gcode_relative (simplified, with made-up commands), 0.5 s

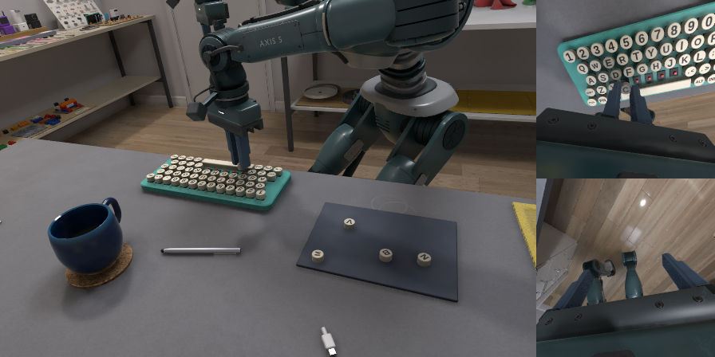R 382 -166 186, 0 0 -100, 0 -100 0, 110. L 470 192 54, 0 -1 -100, 28 -96 1, 15. Base. Camera 648 794 385, -30 -80 -52, -91 41 -10

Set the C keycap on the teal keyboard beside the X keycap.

T2 G91 G1 X0.1 Y-0.7 Z-8.6 A0.5 B-0.1 C1.5 S0.0
